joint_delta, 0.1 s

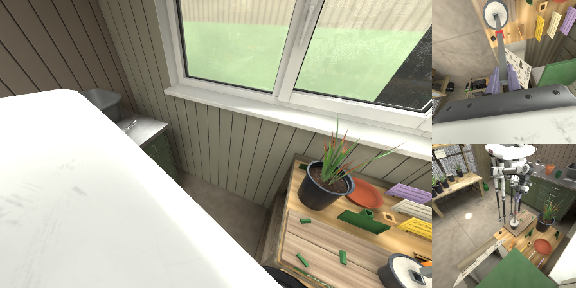R joints 84 113 -68 100 -88 107 -89, 659 -298 426, 12 -40 -91, 96 28 0, 16. Torso joints 683. Base. Head 43 42. Camera 230 57 681, 54 51 -67, 69 -73 0

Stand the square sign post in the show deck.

R511494502514503499502484 B500500500
